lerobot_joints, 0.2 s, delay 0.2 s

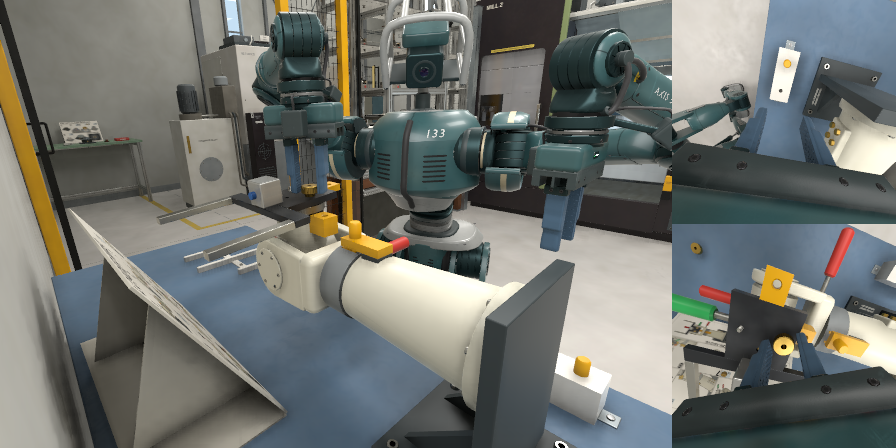R joints 124 6 -109 59 -53 95 36, 519 -27 301, 0 1 -100, -22 98 1, 33. L joints 103 59 -80 97 100 -110 113, 446 317 243, 0 -1 -100, 95 -31 0, 44. Torso joints 284. Base. Camera 969 290 417, -81 -49 -32, -50 86 -4
{"right_j1.pos": 123.7, "right_j2.pos": 6.0, "right_j3.pos": -108.9, "right_j4.pos": 58.7, "right_j5.pos": -53.5, "right_j6.pos": 95.5, "right_j7.pos": 36.4, "right_grip.pos": 30, "left_j1.pos": 103.5, "left_j2.pos": 59.2, "left_j3.pos": -79.9, "left_j4.pos": 97.4, "left_j5.pos": 100.3, "left_j6.pos": -110.1, "left_j7.pos": 112.5, "left_grip.pos": 40, "t1.pos": 283.8, "forward.pos": 0.0, "left.pos": 0.0, "turn_left.pos": 0.0}

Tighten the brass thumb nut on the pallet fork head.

{"right_j1.pos": 120.0, "right_j2.pos": 7.1, "right_j3.pos": -101.4, "right_j4.pos": 59.1, "right_j5.pos": -60.4, "right_j6.pos": 98.8, "right_j7.pos": -11.8, "right_grip.pos": 30, "left_j1.pos": 103.4, "left_j2.pos": 59.2, "left_j3.pos": -79.9, "left_j4.pos": 97.3, "left_j5.pos": 100.3, "left_j6.pos": -110.1, "left_j7.pos": 112.5, "left_grip.pos": 40, "t1.pos": 283.7, "forward.pos": 0.0, "left.pos": 0.0, "turn_left.pos": 0.0}
